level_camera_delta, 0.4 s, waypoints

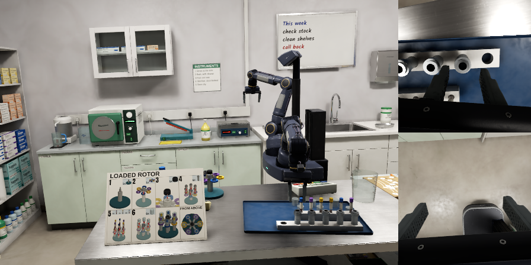R 411 267 2612, -2 96 28, 100 0 7, 110. L 390 555 1289, -4 99 -16, -97 0 24, 44. Base. Camera 690, -1 19 98, 100 4 0

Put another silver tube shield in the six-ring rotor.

R500500500500500500500 L503512496499500500500 B500500500
